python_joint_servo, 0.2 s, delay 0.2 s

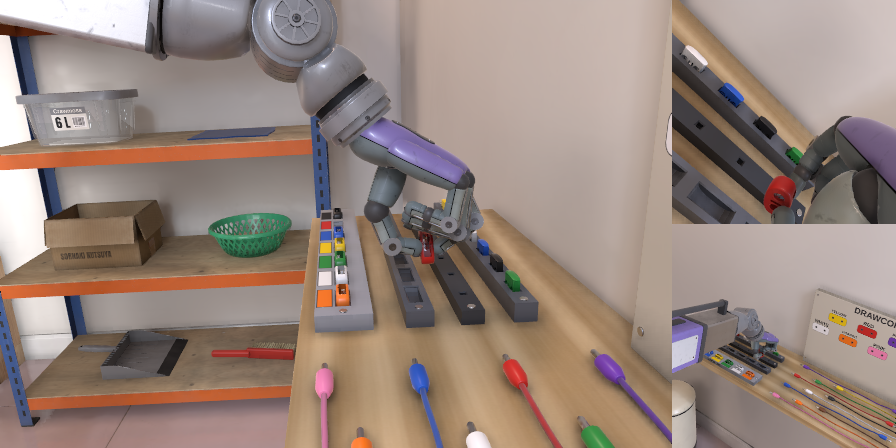R joints -19 76 130 -13 -40 12, 716 216 43, 1 -11 -99, 97 22 -1, 0, tips 18 37 103, 19 60 104, 7 33 77, -8 30 70, -17 31 62. Torso joints 697. Base. Camera 740 -242 212, -22 94 -28, 98 21 -5
arm.servo_j([-0.339, 1.320, 0.130, -0.235, -0.706, 0.210])
arm.gripper.move(0.000)
arm.move_thumb(0.018, 0.037, 0.103)
arm.move_index(0.019, 0.060, 0.104)
arm.move_middle(0.007, 0.033, 0.077)
arm.move_ring(-0.008, 0.030, 0.070)
arm.move_little(-0.017, 0.031, 0.062)
torso.move(0.697)
base.move(0.000, 0.000, 0.000)

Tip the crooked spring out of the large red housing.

arm.servo_j([-0.142, 1.306, 0.152, 0.303, -0.686, -0.199])
arm.move_thumb(0.018, 0.038, 0.102)
arm.move_index(0.019, 0.057, 0.103)
arm.move_ring(-0.009, 0.030, 0.068)
arm.move_little(-0.017, 0.031, 0.063)
